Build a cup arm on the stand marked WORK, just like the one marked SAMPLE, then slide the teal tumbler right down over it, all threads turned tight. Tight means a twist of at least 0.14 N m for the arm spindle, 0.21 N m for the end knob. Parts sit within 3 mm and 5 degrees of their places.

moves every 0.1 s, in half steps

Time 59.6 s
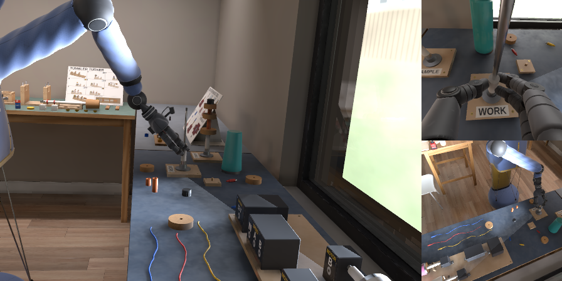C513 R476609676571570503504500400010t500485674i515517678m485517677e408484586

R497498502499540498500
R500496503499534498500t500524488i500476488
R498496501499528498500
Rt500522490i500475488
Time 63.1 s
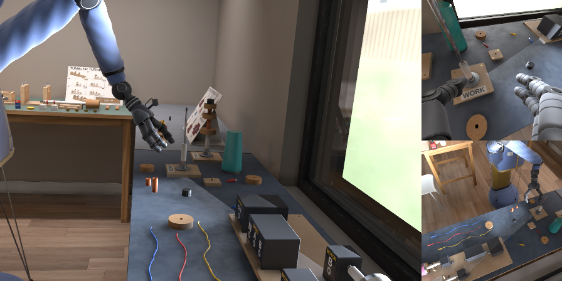C513 R459601657569570483478498402101t500438676i515561678m485561678e398469593

R475510396498502504500e504520392
R481510394498502504500e499518391
R491510392498502504500e489516391
R500510393496502505500
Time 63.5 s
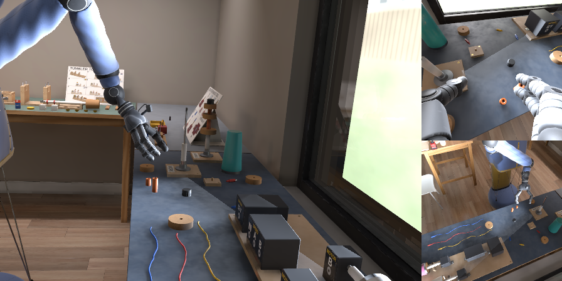C513 R456604635567572482477497403101t500438676i515561678m485561678e397472570

R510510393
R517510392498502504500
R525510394498504504500e473534388
R531510394497504502500e471534394
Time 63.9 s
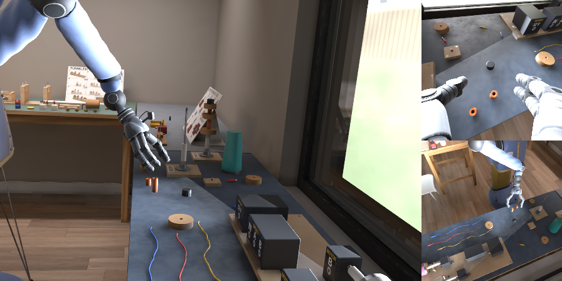C513 R461607612564574480476495403101t500438676i515561678m485561678e392478546

R532508396497502502500e467540392
R531510397497502502500e464544392
R531510394497502502500e459548396
R532510396497502502500e457548400
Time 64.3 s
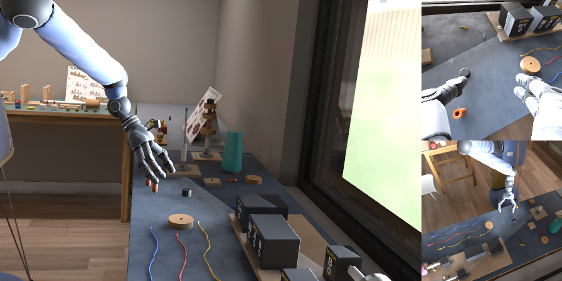C513 R468610589562575478475493403101t500438676i515561678m485561678e384486525

R532508396498502504500e455548406
R532508396e452548413
R532510396498502501500
R531508402498500501500e457578412
